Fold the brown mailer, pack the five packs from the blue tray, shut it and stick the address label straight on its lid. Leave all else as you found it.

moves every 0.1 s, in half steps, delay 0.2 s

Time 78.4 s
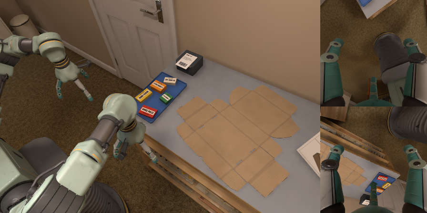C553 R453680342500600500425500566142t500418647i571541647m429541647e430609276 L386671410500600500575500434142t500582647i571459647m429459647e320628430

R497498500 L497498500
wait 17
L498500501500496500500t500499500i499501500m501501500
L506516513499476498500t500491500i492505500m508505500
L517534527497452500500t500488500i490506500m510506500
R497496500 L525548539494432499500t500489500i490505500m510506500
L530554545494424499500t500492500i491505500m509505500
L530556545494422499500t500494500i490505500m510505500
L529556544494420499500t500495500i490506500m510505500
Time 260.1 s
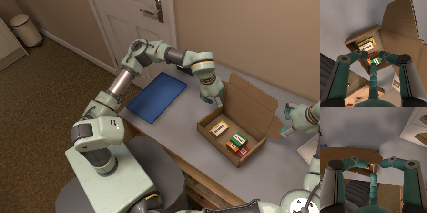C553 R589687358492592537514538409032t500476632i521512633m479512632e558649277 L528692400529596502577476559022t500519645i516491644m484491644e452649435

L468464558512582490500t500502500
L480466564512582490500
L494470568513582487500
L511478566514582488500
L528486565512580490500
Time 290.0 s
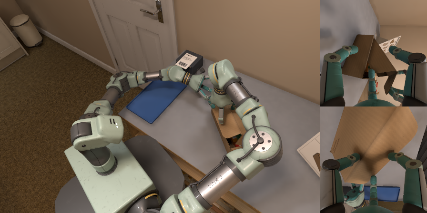C553 R536700388508600502403508476076t500455646i540523647m460523646e544644318 L540716430589524460539416537082t500548646i542475647m460473647e418705448

Rt500499500 L553494508m499501500
L555498504
Rt500499500 L547498503
L530498501
hold
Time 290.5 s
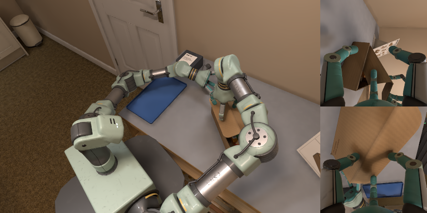C553 R537699390503600501402503481076t500454647i540523647m460523646e544645320 L550715433588524460540416537082t500548646i542475647m458476647e429705445

hold
hold
hold
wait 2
R501498494 L501496494
hold
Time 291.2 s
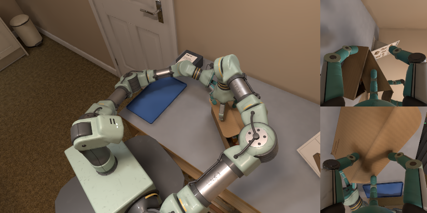C553 R537699390503600501402503481077t500454647i540523647m460523646e544645320 L553715433589524460540416537082t500548646i542475647m458476647e431705445

hold
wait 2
L520514493500510500500
L539530488500518500500
L543540485500518500500
R502498496 L530538486
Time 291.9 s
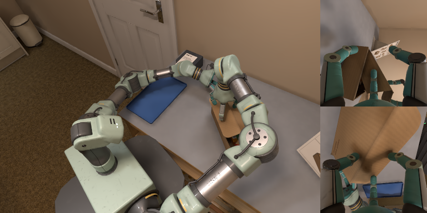C553 R537699390503600501402504481077t500454647i540523647m460523646e544645319 L554716433588524458540416536082t500548646i542475647m458476647e435706443

L514530491
L503526495
L499526496
L499526496m499498500
L501522494
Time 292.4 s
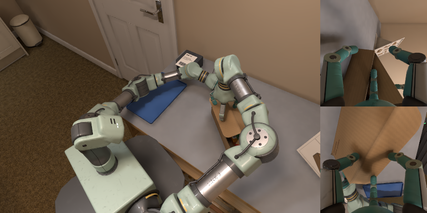C553 R538699390503600501402503481077t500454647i540523647m460523646e544645319 L559723432585524453543416534081t500548646i542475647m458478646e441709439

Lm500495501
Lm501492501
Lm501490501
Lm502488501
Lm503487501
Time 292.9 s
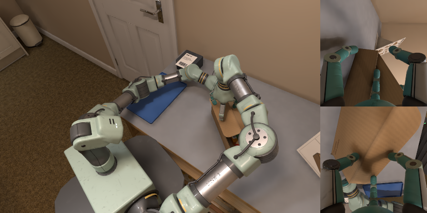C553 R538699390503600501402504481077t500453647i540523647m460523646e544645319 L559725432585523452543416534081t500548646i542475647m454485646e442710439

R500502500501502494500 L501510494m503486501
R501512504503502482500 L501516494m504484501
R502520509506504469500i500500499 L501520494m504483501
R503528510506502464500 Lm504482501
R508530509507502465500 Lm505480501
R514534504506502469500 Lm506479501
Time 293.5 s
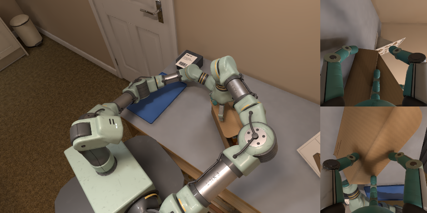C553 R538701391514599502403514483077t500453647i541524647m460523646e543644321 L559726431585523452543417535081t500548646i542475647m454485646e442711438

R518536503505502478500 Lm506478501
R523536502503500485500i500500501m498499501 Lm507477501
R517536502503500487500 Lm507475500
R504538499503500482500 Lm508474500
R496534495503500479500 Lm508473499
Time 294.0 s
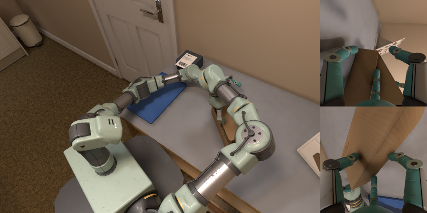C553 R541708393531595505407532484077t500453647i541524646m460524646e543646322 L559726432585523452543417536082t500548646i542475647m454484646e442711438

Ri499498500m499497500 Lm509473499
R497510497502500490500 Lm509472499
Rm500497500 Lm509471498
Lm509471498
Rm500497500 Lm510470497
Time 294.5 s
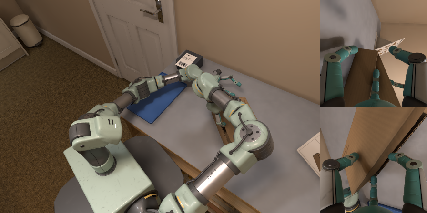C553 R541713393541591507410541485078t500453647i540524647m459524647e542647324 L559725432585522452542417536082t500548646i542475647m454483647e442711438

Rt500501500 Lm510469497
R500512497501502494500i499498500 Lm511468497
R497522497501502489500m501497500 Lm511467497
R497530497499500498500
R499528498497500513500t500502500
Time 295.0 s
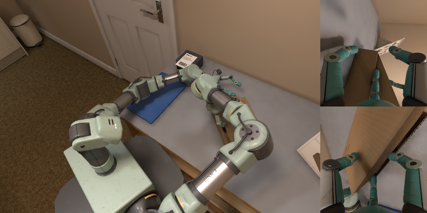C553 R541714392544590507412544485078t500453647i540523647m459524647e542648324 L559725432585522452543417536082t500548646i542475647m454482646e442711438

R499522498496500527500t500502499 Lm511467497
R497516497496500532500
R499510496m501496499
R500506497497500515500t500502500i500498499
hold
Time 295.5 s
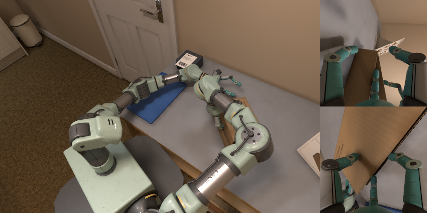C553 R539718392532595506407533484077t500454646i540524647m459524647e544652323 L559725431585522452543417536082t500548646i542475647m454482646e442711438

hold
Rt500501501m501497500
Ri500499500 Lm511467497
R502502496498502510500 Lt500492500i493504500m514490500
R502502496497502521500t500501501 Lt500497500i496502499m508494500
R502502496494502534500 L499510496t500487498i484510497m520503497
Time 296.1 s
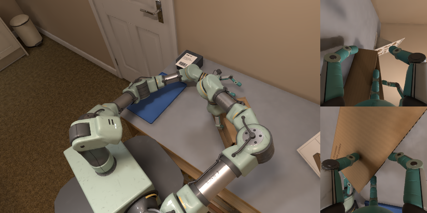C553 R539718392530595505406530484076t500454646i540523646m460523646e544653323 L559725432585522452542417536082t500548646i542475647m454482646e442711438

R502502496493500542500i500501501 L502484499t500479495i473516491m533508492
R502500496493500545500m500499501 L498456507t500472491i466520485m543511485
R502502496493500545500 L491434518t500473490i471517485m537511485
R501504494493500545500t500499500 L464426538516498497500t500512505i516491507m486490507
R501508494493500545500m500499500 L422436560537498498500t500521508i524486512m476486512
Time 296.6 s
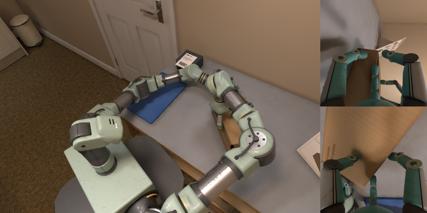C553 R539719392508600501402508483075t500455647i540523647m460522647e546657322 L559723432585524452543416534016t500521640i511494637m488494637e441708440

R501510494494500536500t500498500m500501499 L388448581557496499500i525485511m475485511
R500506497496500524500 L367456590570494499500
L359464594572494499500t500501500m495497501e361432543
L357472593574494498500t500500499
Rm500501500 L355480592574494498500t500501499
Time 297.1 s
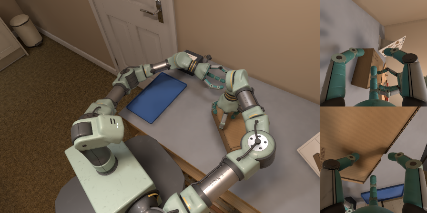C553 R539720392485599497403484484076t500454647i540523647m460522647e547661323 L541712446586536464542409508057t500537647i532482647m469482646e419696450

L356492589574494498500t500501500
L354502588574494498500
L355514585575494500500
L353524583575494500500
L354534580574494501500
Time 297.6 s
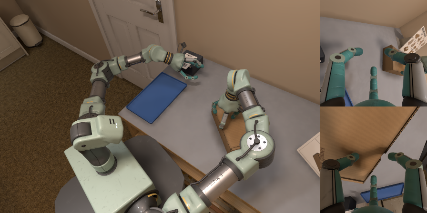C553 R539720392484599497403484484077t500454646i540523647m460523646e547661323 L512711466588547491541416463059t500538647i533482647m468481647e390687451

L369546583572494499500
L393558587574494498500
L426556574562496500500
L459536547540496501500
Rt500500501 L484514521518498500500
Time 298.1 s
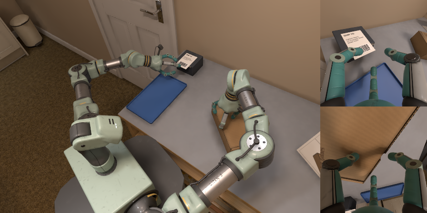C553 R539720392484599497403484484077t500453646i540523647m460523646e547661323 L484721487588543521543448426059t500538647i533482647m468481647e369685445

hold
hold
L500498497
hold
Rt500499500
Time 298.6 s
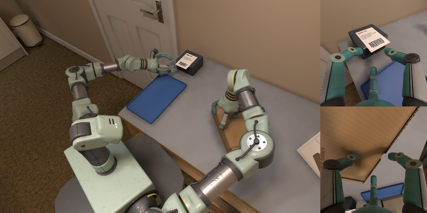C553 R539720392484599497403484484076t500454647i540523647m460523646e547661323 L482723490588541525543455422059t500538647i533482647m468481647e368685444

R496500495t500496500i502501500m498501500 L503496497t500496500i496502500m504502500
R498480488500500500500 L516496497t500495500i495502500
R503456479t500496500 L531496500t500495500i495502500m505503500
R517442465502500496500 L541496499t500495500i495502500m505503500
R528446453502500496500t500501500 L545494501t500495500i496503500m505503500
R542464444502500493500 L545496501t500495500i496503500m505503500
R549482441502500493500 L544496503t500495500i496503500m505503500
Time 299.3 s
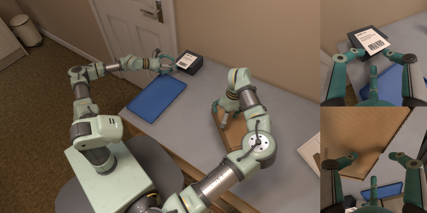C553 R541714389486599497402485484081t500450647i542524647m459524646e548656318 L487723490588541525543454422047t500531647i527484647m473485647e372687446

R555494438501500492500 L531496500t500495500i495503500m505503500
R557500437 Lt500495500i495502500m505503500
R557502437499500493500 Lt500495500i495502500m505503500
R555500438501500492500 L500498497t500495500i495503500m505503500
R555500438501500492500 Lt500495500i496503500m505503500
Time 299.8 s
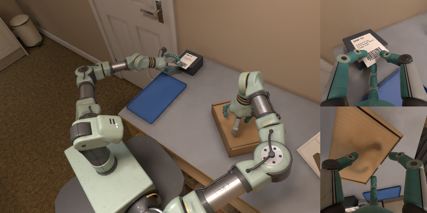C553 R551711377490600498402490484081t500451647i542524647m459524646e553654306 L493723491588541525544454422031t500523647i521488647m480489647e377689448

R557502437502500493500 Lt500495500i495503500m505503500
R557502437502500493500 Lt500495500i495503500m505503500
R557502437502500493500 Lt500495500i495503500m505503500
R557502437501498492500 L501498494t500495500i495503500m505503500
R552502441501500492500 Lt500495500i495503500m505503500
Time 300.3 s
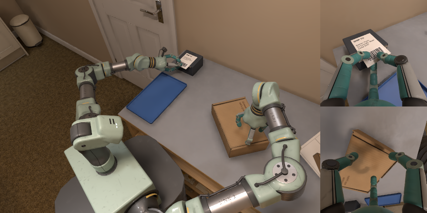C553 R563712365496600499401496484081t500451647i542524647m459524646e557653294 L493723491588541525544454422016t500516647i514492647m487493647e378689448

R539500457 L499498496t500495500i495503500m505503500
Lt500495500i495503500m505503500
L499498498t500495500i494503499m501501499
Lt500494499
L500500497t500495497i492504495m509505494
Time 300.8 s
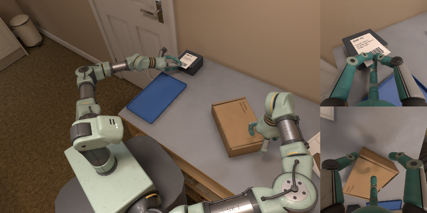C553 R572713356500600500401500483081t500451647i542524647m459524646e558653287 L493723491588541525543454422003t500509647i508496648m491495648e377690448

Lt500491494i487506491m516509491
Lm517509491
Li487506492m517509491
Lt500490494i486507491m517509489
L499498496t500489494i484507490m519510488
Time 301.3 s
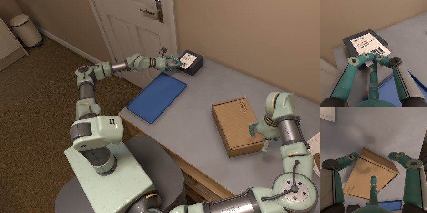C553 R572713356500600500401500484081t500451647i542524647m459524646e558653287 L493723491588541525543454422000t500507646i507498646m492496648e378690448

L500492497t500488493i483508489m519510487
L500486497
L502480499
L500474497t500490494i486506491m517509489
L496460493t500489494i485507490m518510488
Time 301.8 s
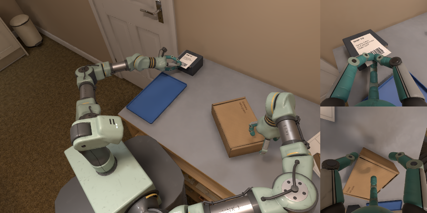C553 R572713356500600500401500484081t500451647i542524647m459524646e558653287 L494722491588541525543454422000t500507646i506498646m493496647e378689448

L491446486t500488493i485508489
L487434482t500490495i487507491m515509490e486472499
L485430482t500492496i489505493m513507492
L486430480
L486434480
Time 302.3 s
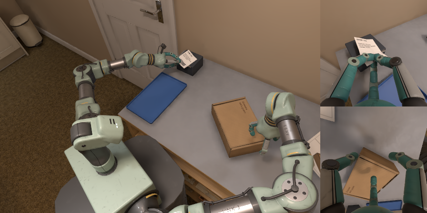C553 R572713356500600500401500484081t500451647i542524647m459524646e558653287 L492714490588541525544454422000t500507646i506498646m494497647e375685447

L490452485
hold
L498488494
hold
hold
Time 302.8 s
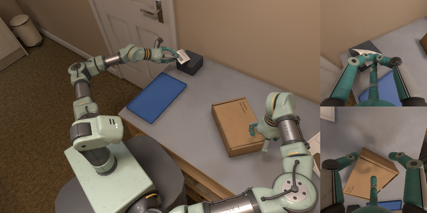C553 R572713356500600500401500484081t500451647i542524647m459524646e558653287 L490704487588541525544454422000t500507646i506498646m494497647e373682447

hold
hold
Rt500504500i496498500m504498500 L528492453496504501500
Rt500511493i490494491m510494491 L557488409488508502500
Rt500512490i489494490 L581484372481512503500
Rt500512488i489494487m511493488 L588482362474516503500
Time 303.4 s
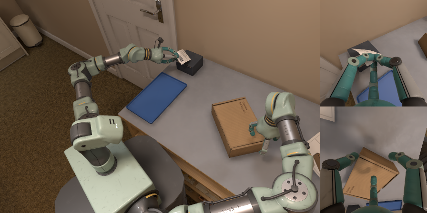C553 R572713357500600499401500484072t500456646i538522646m462522645e558653287 L494704482588542523542453423000t500507646i506498646m494497647e375683447

Rt500511491i490495492m510494492 L589482360470518504500
Ri491495495m510494495 L589482360467520504500e590504521
Rt500505498i491495498m509495498 L589482360467520504500e601506518
Rt500503499i491494499m507496499 L588484359468522506500e608506514
Rt500503500i496497500 L588484359468522506500e614512509
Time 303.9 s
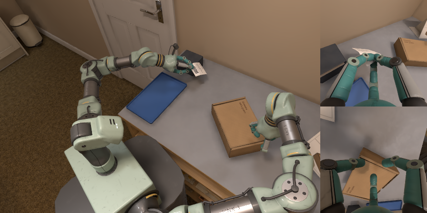C553 R572713356500600499401500484035t500472633i521512633m479512633e558653287 L514701451588547500534437430000t500507646i506498646m494497647e390684451

Rt500506500i496497500m504498500 L588484359468522506500e620510504
Rt500506500m503498500 L588484359467520504500e622514497
Rt500505500 L588484359467520504500e623512491
Rt500504500 L589484360467520504500
Rt500500499i499500500 L589484360468520506500
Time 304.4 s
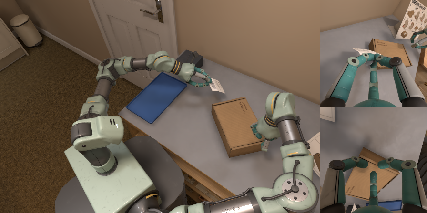C553 R572713356500600500401500484022t500479633i516509632m484509632e558653287 L532698422585548477527423442000t500507646i506498646m494497647e413686452

Rt500502498i495497498m505498498 L588484359470518504500
Rt500501499i498499499m501500499 L587488360474516503500
Rt500504498i495497497m505497497 L578516372
Rt500502501i502501501m498501501 L564544389
Rm498501502 L534558425
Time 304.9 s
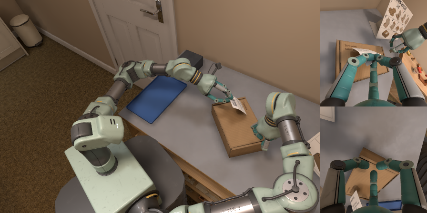C553 R572713356500600500401500484016t500481631i513507631m487508631e558653287 L548697397580544460524415453000t500507646i506498646m494497647e439689446

L501554457
Ri502501501 L477544482
L467540491
L466540494
L471538493
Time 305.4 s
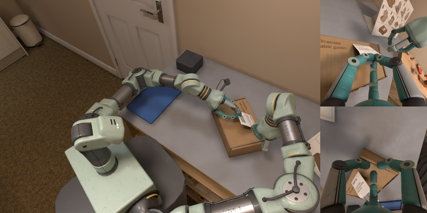C553 R572713356500600500401500484018t500483632i515508632m485509633e558653287 L550708387580544459523414454000t500507646i506498646m494497647e443697443

L479528494
hold
hold
L496498498
hold
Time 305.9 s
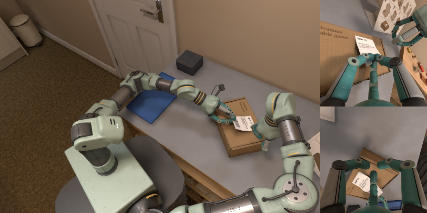C553 R572713356500600500401500484018t500483632i515509632m485509633e558653287 L547713386580544459523414454000t500507646i506498646m494497647e439701443

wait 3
R496498501 L498496501
hold
hold
L497498500
hold
hold
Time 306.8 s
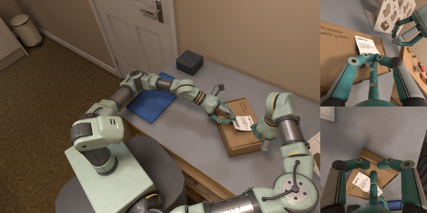C553 R572713357500600500401500484018t500483632i515509632m485509633e558653287 L547713387580544459523414454000t500507646i506498646m494497647e439701443

R491504542 L496500498
R484510584 L496502498500498500500
R476516621500498500500 L497504500500496500500
R475520633 L496506501
R476536621 L496506501500496500500
R480552600 L496504498500496500500
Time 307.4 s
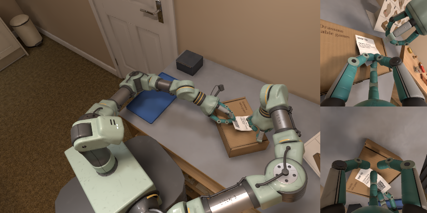C553 R569715372499600499401499483018t500483632i515509632m485509633e555655303 L547714387580544460524414454000t500507646i506498646m494497647e439702443

R487554563
R493542532
R498530510 L499498496
R498524501
R499514498
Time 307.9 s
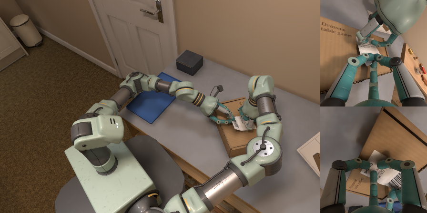C553 R567725386499600499401499483018t500483632i515509632m485509633e550662318 L546715387581544461525414455000t500507646i506498646m494497647e438703443

R497512497t500499501 L499498498
Rm499500501 Li488506492
Rt500499502 Lt500490494i486507491m515509490
Rm498500501
Rt500498502i500501501
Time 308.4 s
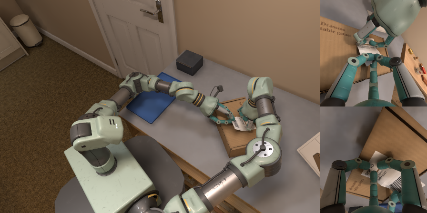C553 R567725386500600500401500483018t500483631i515509632m485509632e550662318 L546715387581544461525414455000t500507646i506498646m494496647e438703443

Rt500498503i500501502m498500502
hold
Li485507490m516509489
Lt500489494
Rt500497503 Li485508490
Rm497500502 Li484508490m517510489
R499498498500500500500t500497504i501501502
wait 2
Rt500496503
hold
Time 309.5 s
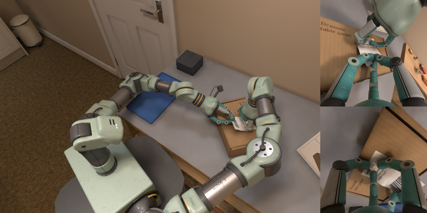C553 R567725386501600500402501483019t500483633i515509633m484508633e550662318 L546715387581544461525414455000t500507646i506498646m494497647e438703443

R499498498
hold
Rt500497502m500501500 Li485507490
Ri500500499m501500499
R499498498t500497501m502500499 Lt500490494m517509489
Li485506490
Rt500498501
Li486506490
Rt500497501i501501500m499501500 Lt500492494i488505491m515508490
